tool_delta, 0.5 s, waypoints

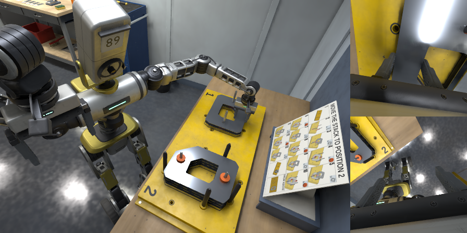R -224 348 260, 0 100 0, -74 0 -68, 110. L 407 778 789, 1 100 0, -89 1 45, 55. Base. Camera 814, 3 70 71, 100 -4 0

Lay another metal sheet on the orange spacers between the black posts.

R500500500 L500500480500500500485 B500500500
